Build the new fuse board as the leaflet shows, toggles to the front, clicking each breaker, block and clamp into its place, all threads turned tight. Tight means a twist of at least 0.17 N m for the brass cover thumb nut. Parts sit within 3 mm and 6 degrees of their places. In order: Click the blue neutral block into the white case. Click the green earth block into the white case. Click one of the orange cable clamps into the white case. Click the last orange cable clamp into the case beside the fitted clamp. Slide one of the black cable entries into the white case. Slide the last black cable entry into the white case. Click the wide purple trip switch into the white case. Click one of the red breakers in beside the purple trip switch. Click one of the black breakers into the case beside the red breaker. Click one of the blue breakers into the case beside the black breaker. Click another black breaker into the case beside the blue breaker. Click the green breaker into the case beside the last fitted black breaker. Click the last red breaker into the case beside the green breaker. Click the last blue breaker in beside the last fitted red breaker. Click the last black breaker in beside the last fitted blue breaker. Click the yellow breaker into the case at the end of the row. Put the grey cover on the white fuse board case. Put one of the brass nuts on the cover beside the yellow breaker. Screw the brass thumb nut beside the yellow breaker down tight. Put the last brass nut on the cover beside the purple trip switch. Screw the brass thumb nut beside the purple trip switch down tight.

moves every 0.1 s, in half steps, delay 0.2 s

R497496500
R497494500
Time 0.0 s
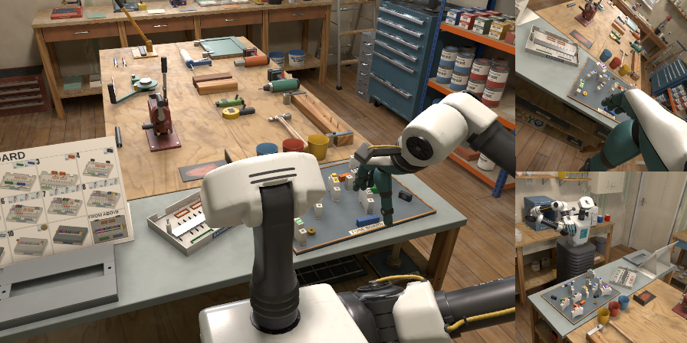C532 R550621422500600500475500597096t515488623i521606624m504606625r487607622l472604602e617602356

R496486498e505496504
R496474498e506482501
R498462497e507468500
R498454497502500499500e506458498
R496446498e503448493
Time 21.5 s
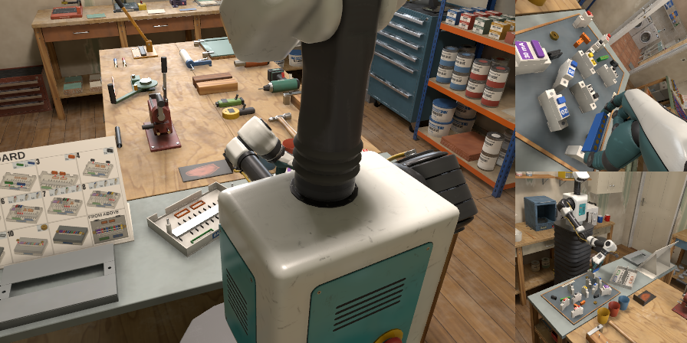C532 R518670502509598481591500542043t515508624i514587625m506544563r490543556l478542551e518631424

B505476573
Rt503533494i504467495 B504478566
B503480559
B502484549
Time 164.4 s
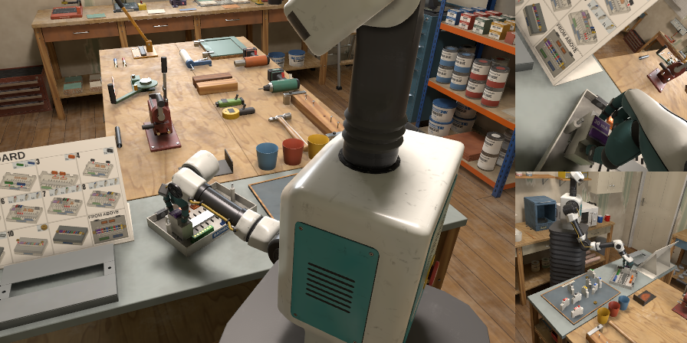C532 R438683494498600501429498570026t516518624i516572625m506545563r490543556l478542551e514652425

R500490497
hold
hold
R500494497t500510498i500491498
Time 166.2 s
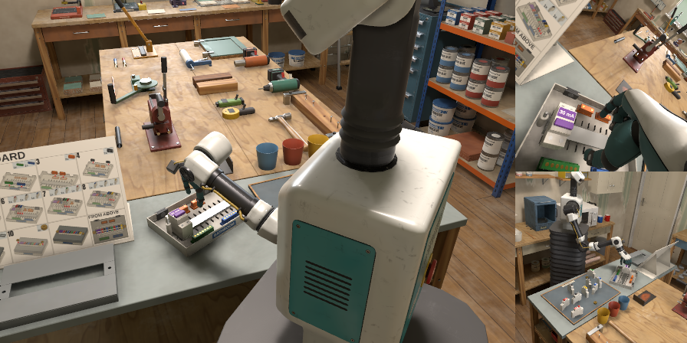C532 R452672501497600499449499586037t516511625i515582625m506544574r490540566l479539559e520653430

hold
hold
hold
hold
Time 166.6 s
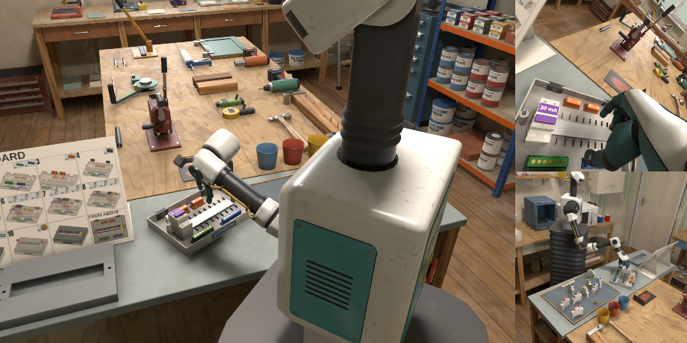C532 R457671504497600499458499591037t515511625i515582625m506544574r490540566l479539560e525653432

hold
B497497501
B493493504
R503496498 B488488507
B483483509
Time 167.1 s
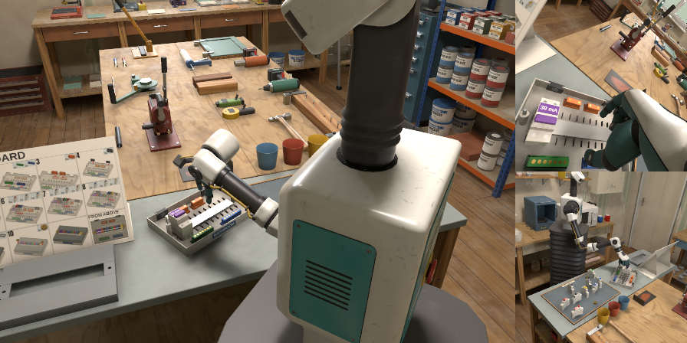C532 R457672504497600499457499590037t515511625i515582625m506544574r490540566l479539560e525653432

B479478511
B475474514
B473472515
B471470516
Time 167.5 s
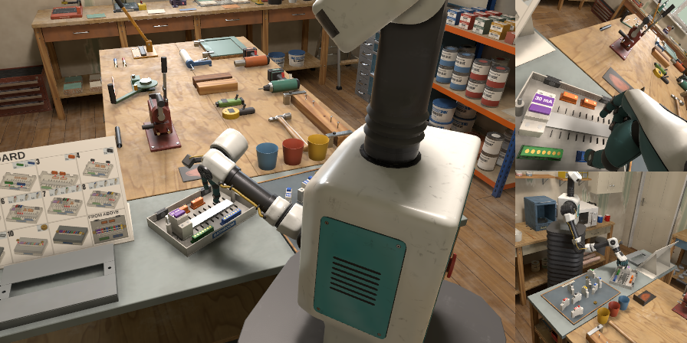C532 R463671504497600499455499589037t515511625i515582625m506544574r490540566l479539560e533653435

B469468517
B468467518
B469468517
B470469517
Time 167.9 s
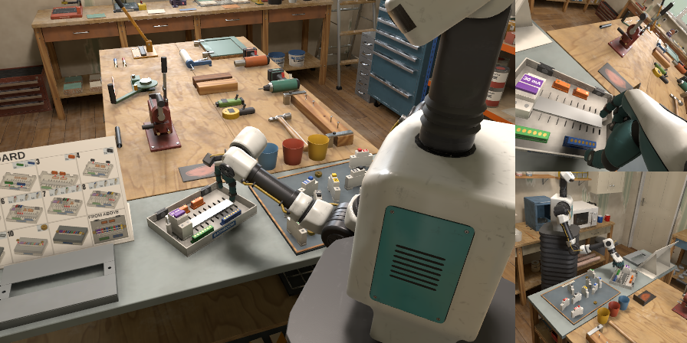C532 R474672506497600499451499587037t515511625i515582625m506544574r490540566l479539560e547653440

B472471516
B474473514
B477476512
B481481510
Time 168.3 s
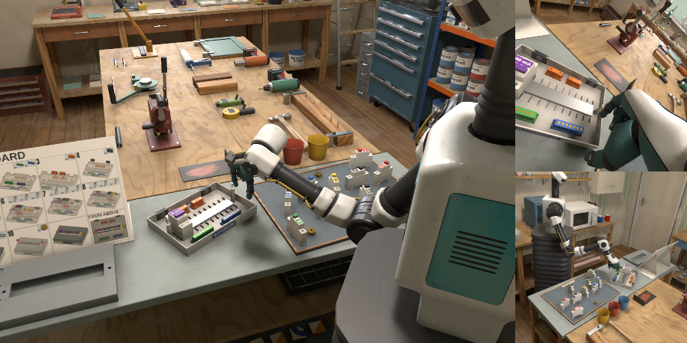C532 R485671508497600499446499584037t515511625i515582625m506544574r490540566l479539560e561653446

B485485508
B490490506
hold
hold
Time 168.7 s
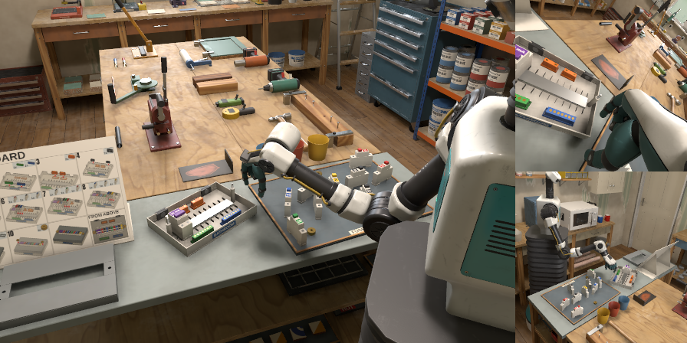C532 R492671510497600499444499583037t515511625i515582625m506544574r490540566l479539560e570653450

hold
hold
hold
hold
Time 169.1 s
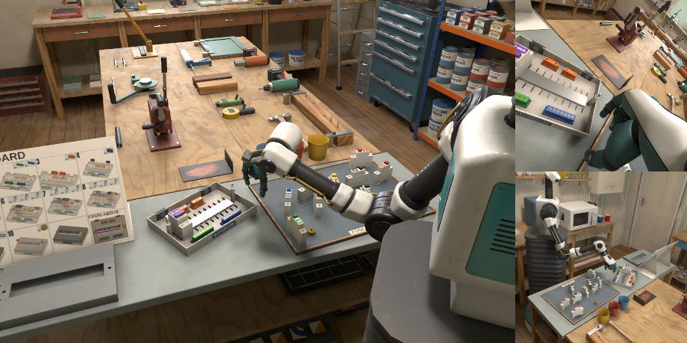C532 R492671509497600499443499582037t515511625i515582625m506544574r490540566l479539560e571653450

hold
hold
hold
R516496508500510500500
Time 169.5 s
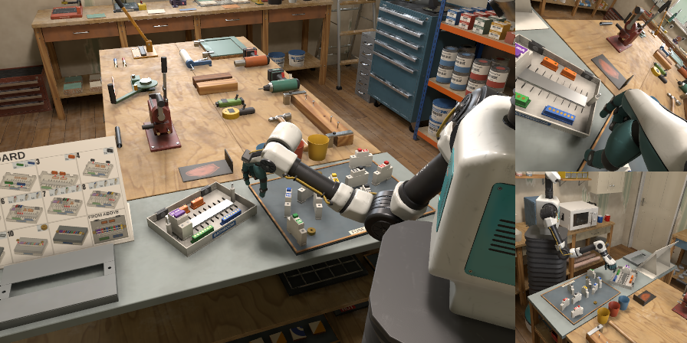C532 R493672510497600499443499582037t515511625i515582625m506544574r490540566l479539560e571653450

R536496523498520501500
R562496542500536503500
R579498557498546504500
R593498566499554506500
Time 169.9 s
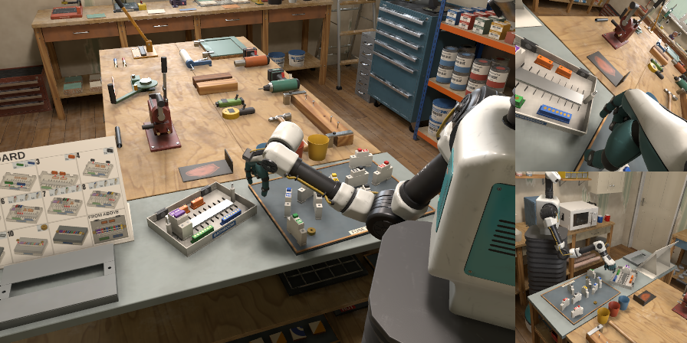C532 R495671512497600499448500586037t515511625i515582625m506544574r490540566l479539560e573653452

R599496570499558506500
R601496570501560504500
R600494572501562504500
R599496570501562504500
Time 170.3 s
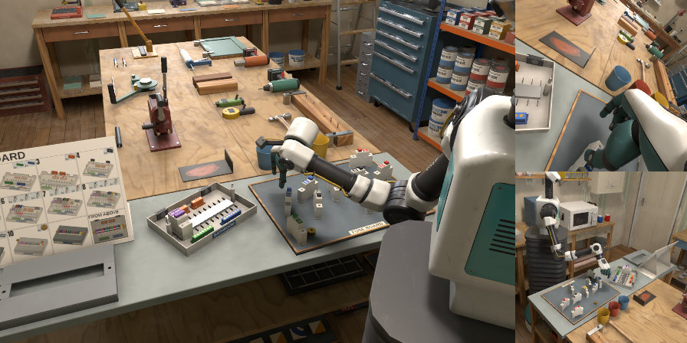C532 R513672525493600499481499598037t515511625i515582625m506544574r490540566l479539560e586652462

R599496570501560504500
R599496570501560504500
R600496572501560504500
R599496570502560503500
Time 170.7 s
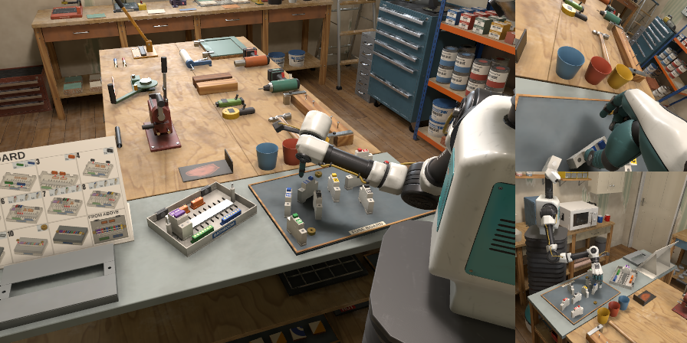C532 R532672539490599503523499597037t515511625i515582625m506544574r490540566l479539560e599645473

R599496570503560505500
R599496570505562504500
R599496570504560502500
R600496572504560502500
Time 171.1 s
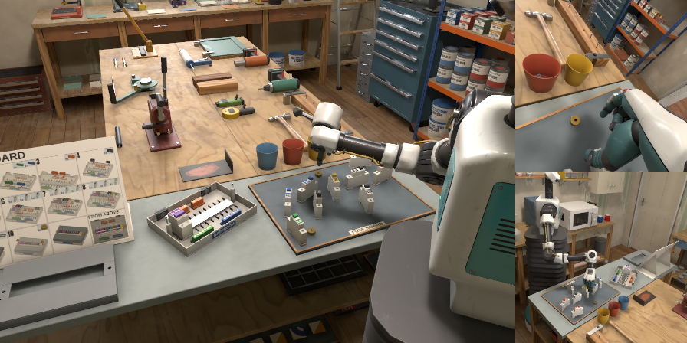C532 R552672554488599509560500580037t515511625i515582625m506544574r490540566l479539560e609635483

R596494569504560502500
R592496565506558501500
R583496559506552501500
R563496544506538501500
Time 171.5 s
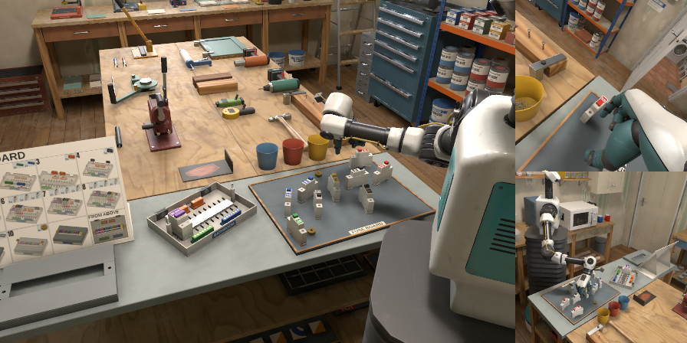C532 R572672569491598515587500549037t515511625i515582625m506544574r490540566l479539560e610627489

R542496529503526500500
R521496512502514499500
hold
R500496497
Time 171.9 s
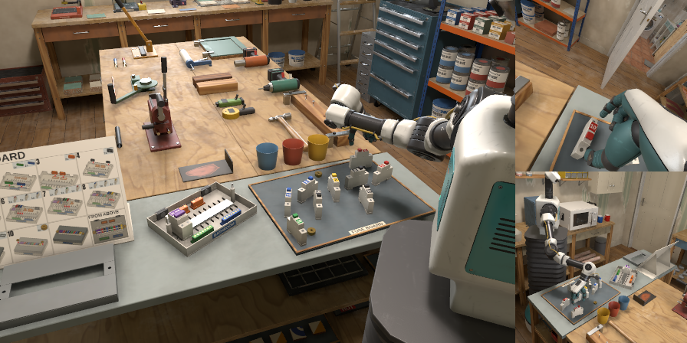C532 R586672579495598520598500522037t515511625i515582625m506544574r490540566l479539560e604624492

hold
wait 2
R499496496
R498496494
hold
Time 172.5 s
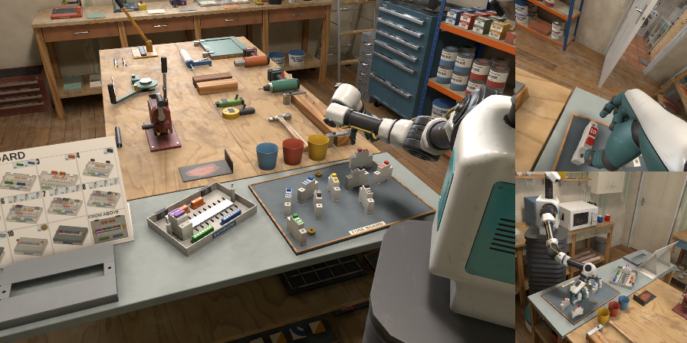C532 R587672580496598520598500520037t515511625i515582625m506544574r490540566l479539560e602624492

hold
hold
R504508495
R504522495
R504536495501500502500
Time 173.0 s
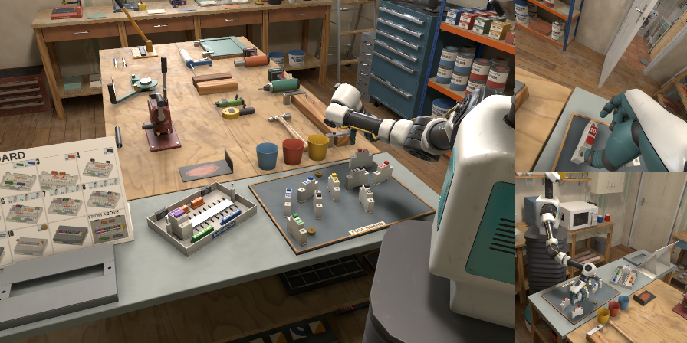C532 R587672579496598520598500520037t515511625i515582625m506544574r490540566l479539560e602624492

R502542496
R502538496
R499526496
R499510496
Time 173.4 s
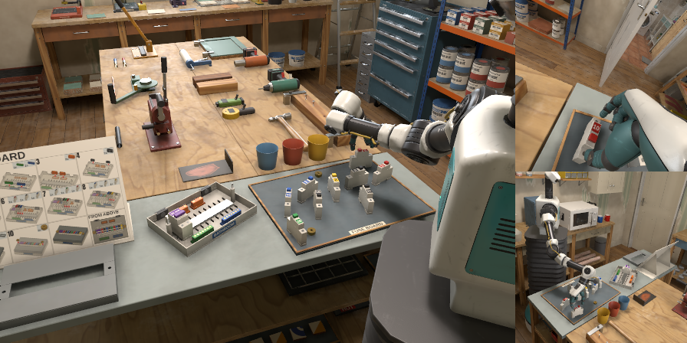C532 R587678579496598520598500520037t515511625i515582625m506544574r490540566l479539560e601627491

hold
hold
hold
hold
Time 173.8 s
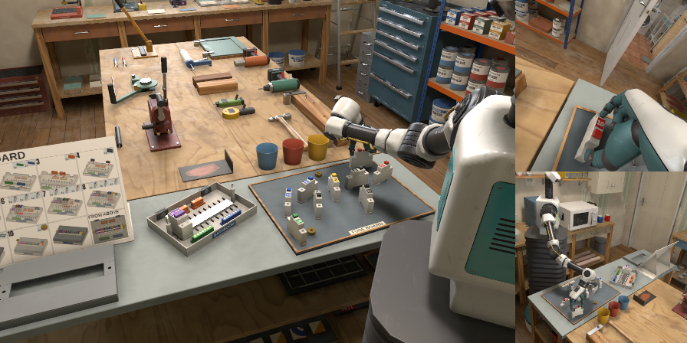C532 R587683579496598520598500520037t515511625i515582625m506544574r490540566l479539560e599628490

hold
R503496498
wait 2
R499494496
hold
Rt500505500i499495500
hold
Ri500495500
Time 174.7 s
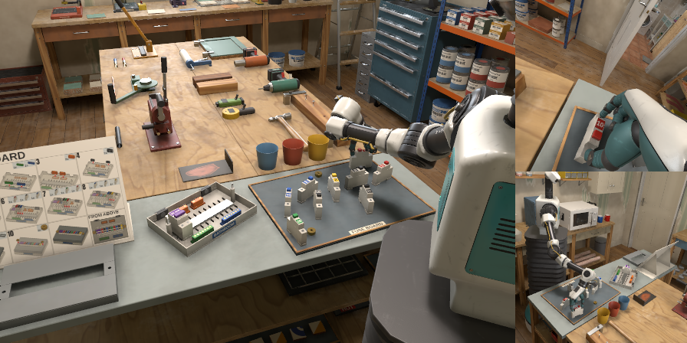C532 R587682579496598521598500520037t515511625i515582625m506544574r490540566l479539560e599628490

Rt500504500i500495500
Rt500504500i500495500
Rt500504500i500495500
Rt500501500i500499500
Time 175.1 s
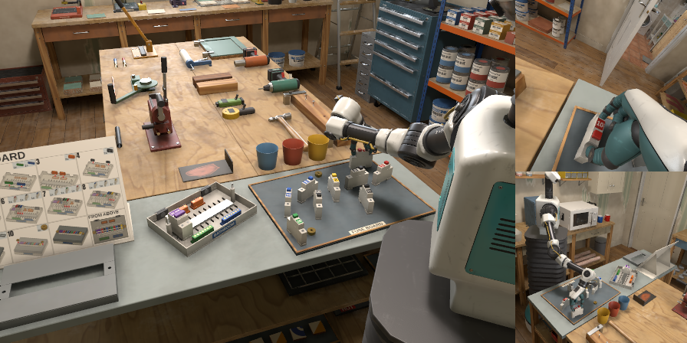C532 R587682579496598521598500520029t515516625i515576625m506544574r490540566l479539560e599628490

Rt500507499i501492499m500500499r500500499l500500499
Rt501515497i502486497m500500497r500500497l500500497
Rt501519496i502481496
R500492497i502482496m500500497r500500497l501500497
R500476497t501519496i502481496m500500497r500500497
R500452497m500500497r500500497l501501498
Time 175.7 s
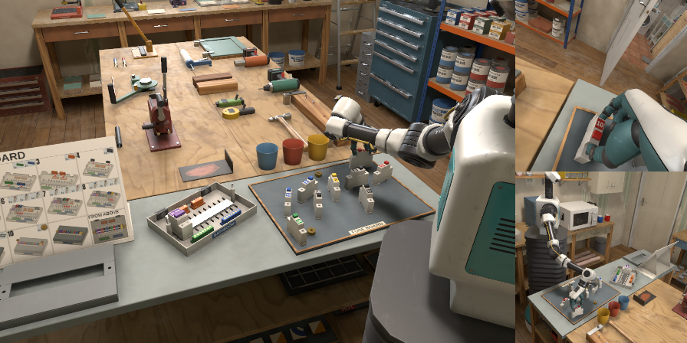C532 R587682579496598520598500520025t515519624i515573625m507544571r490540563l479539557e599628490

R501420494t502519496m500500497r500500497l500500498
R497400492500498500500
R472404478500488500500m500500497r500501497l500500498
R442424463500474500500
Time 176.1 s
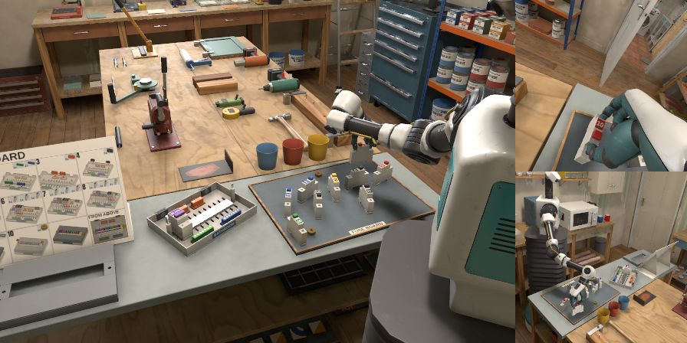C532 R587675579496598521598500520025t515519624i514573625m507544568r490540560l479540554e603625491

R413456446500462500500t501519496m500500497l500501498
R398480440498454501500
R391496435497452500500m500501498r499501499l500501499
R389498437500452500500
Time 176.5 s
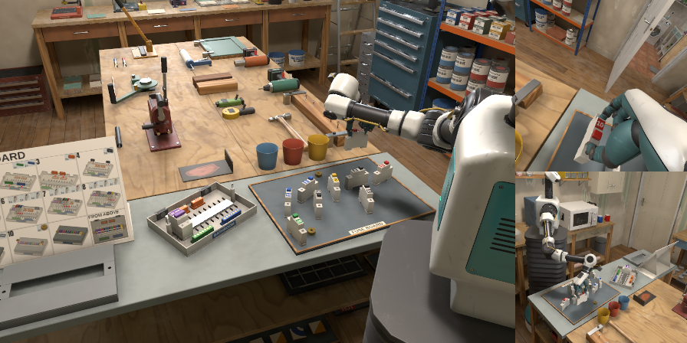C532 R577660574493598521594500534025t515519624i514573625m507544564r491541557l479540552e610621493

R388498435500452500500
R391498435500452500500r500502499l500501499
R389498437498450501500
R389500437498450501500
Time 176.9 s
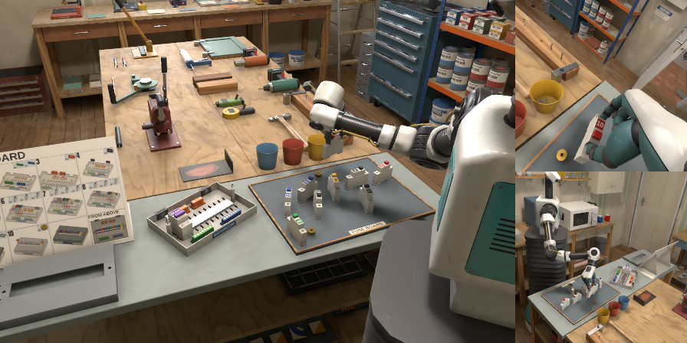C532 R556660561487598516578500563025t515519624i514573625m507545563r490542557l478541551e604630488

R389498437500452500500
R389498437501452502500
R389498437501452502500
R392498437501452502500
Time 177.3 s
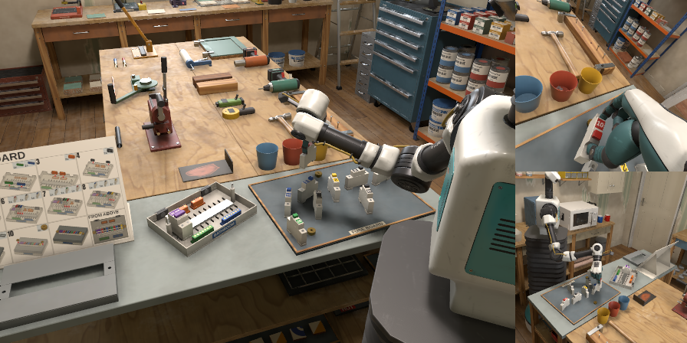C532 R533660549483598510553500585025t515519624i514573625m507545562r490543556l478542551e591640478

R391498435500450500500
R391498435500450500500
R389498437498452501500
R390498438500452503500
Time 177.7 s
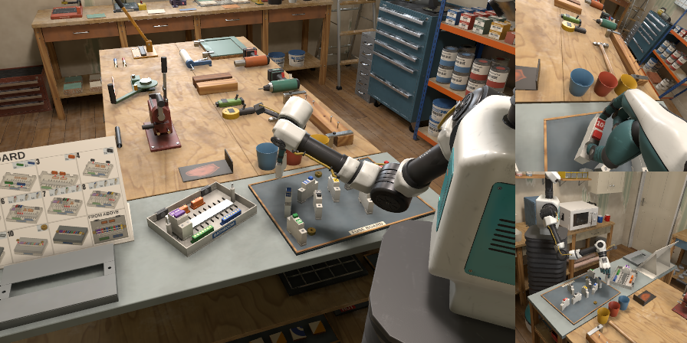C532 R511661537480598504522500598025t515519624i514573625m507545562r490543556l478542551e577646468

R392496437501452502500
R392496437501452502500
R391496435498452501500
R389498437498452501500
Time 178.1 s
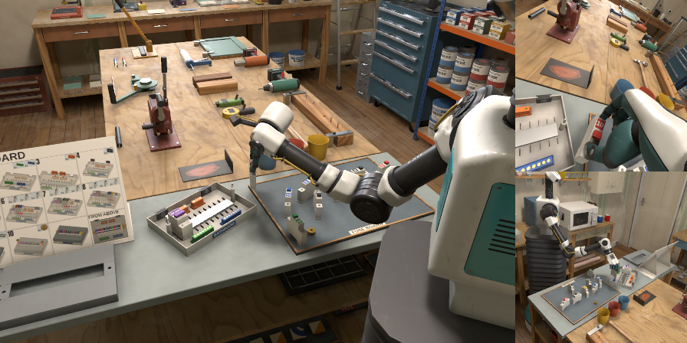C532 R489661524480598497489500599025t515519624i514573625m507545562r490543556l478542551e562646458

R392498437501452502500
R392496437501452502500
R397496441500454503500
R406496447498458501500
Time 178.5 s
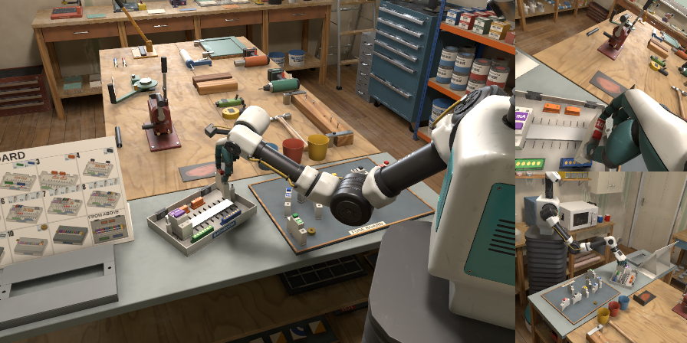C532 R467661512482598490456501590025t515519624i514573625m507545562r490543556l478542551e549641451

R427498456500468500500
R451496469501478502500
R476496483
R493494493498496501500
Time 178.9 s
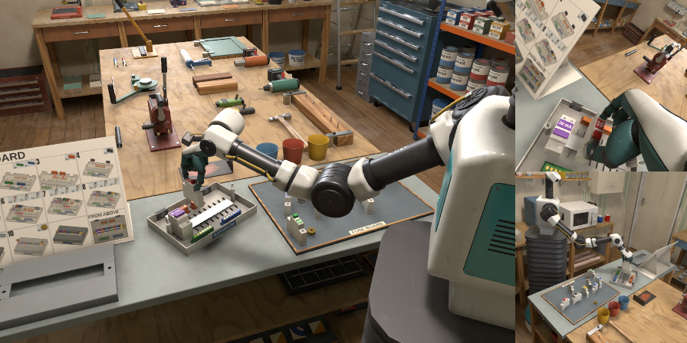C532 R448661501486598485433501574025t515519624i514573625m507545562r490543556l478542551e537631448

Rt500519496i503480495
hold
hold
hold
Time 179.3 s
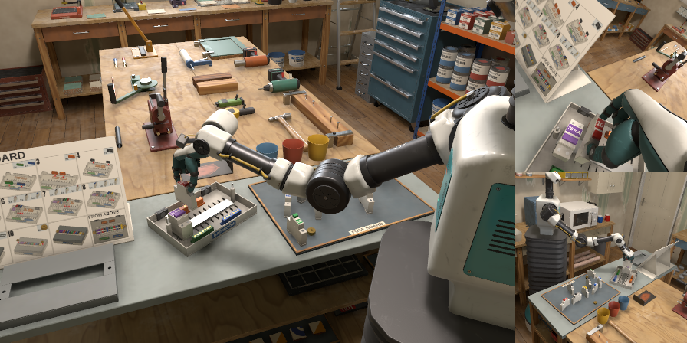C532 R444661499486598484429501570025t515519624i514573625m507545562r490543556l478542551e536629448

hold
R502498499
hold
hold
hold
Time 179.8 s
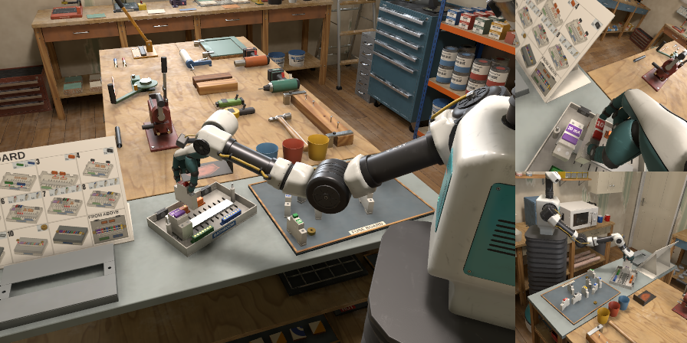C532 R444662500486598484429501570025t514519624i514573625m507545562r490543556l478542551e536629448

R500516497501502502500
R499538496
R499564496
R499568496
R499562496
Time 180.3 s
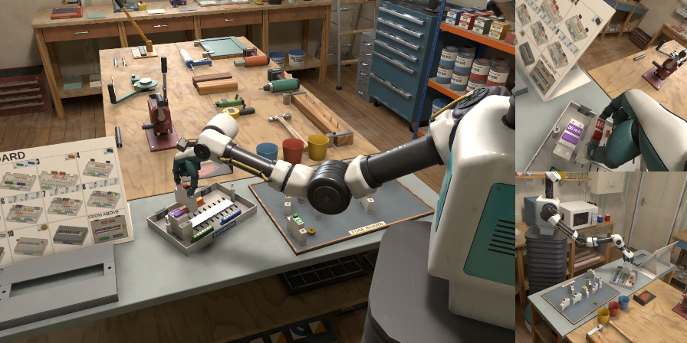C532 R444665500485598485430501571025t514519624i515573625m507545562r490543556l478542551e536630448

R499546496
R499532496
R502526496
R502522496t503519496
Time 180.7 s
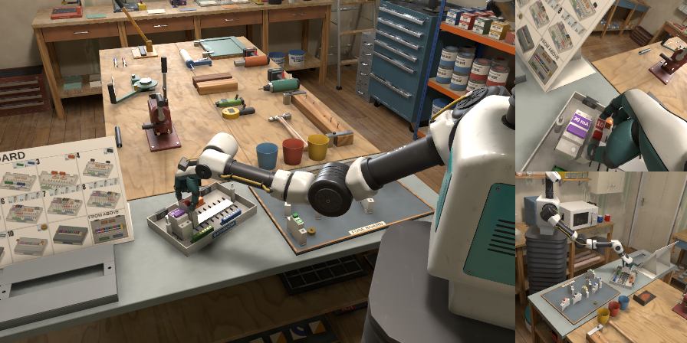C532 R444678500485598485430501571025t514519624i515573625m507545562r490543556l478542551e537631447

R502522496
R503528498
R505532497
R505532497499500498500
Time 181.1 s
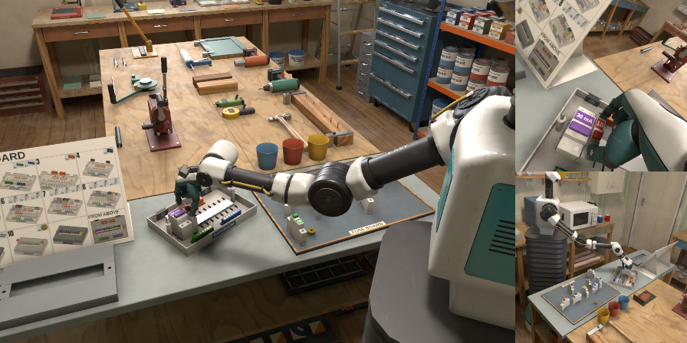C532 R443682499484598485430500571025t515519624i515573625m507545562r490543556l478542551e536631447

hold
hold
hold
R504514495
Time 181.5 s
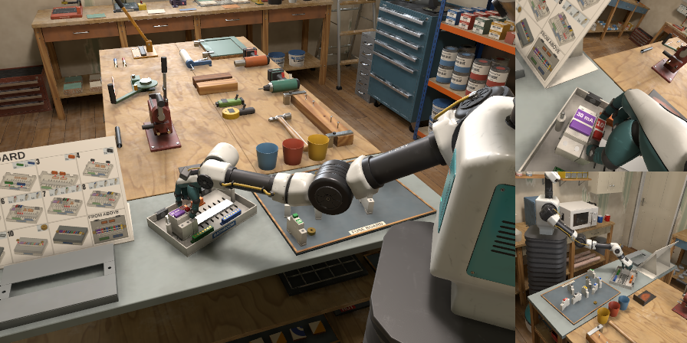C532 R443684500483597485430499571026t515517624i515571625m507545562r490543556l478542551e536630448

R504504495
R504496495
R504490495
R504490495
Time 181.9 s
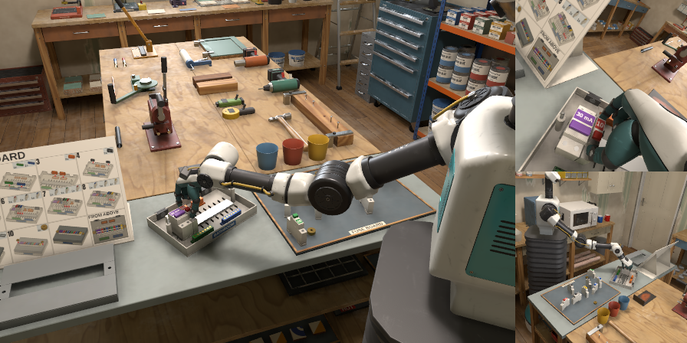C532 R443683500484598485430500571026t515517624i515572625m507545562r490543556l478542551e536630448

R502490496
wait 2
R502492496t501515497i502486497
R502494496t501505499i501495499
R502496496t500499500i500501500
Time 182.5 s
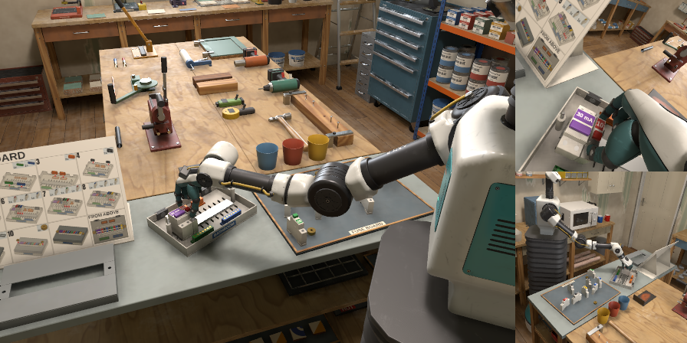C532 R443683500485598485430500571026t515518624i515572625m507545562r490543556l478542551e537631447

Rt500497500i500503500
Rt500495500i500504500
R502494499t500493500i500508500m500499505r500498504l500498504
R502482499t500496500m500499506r500499503l500499503
R506466498i500504500m500500506r500498506l501498506
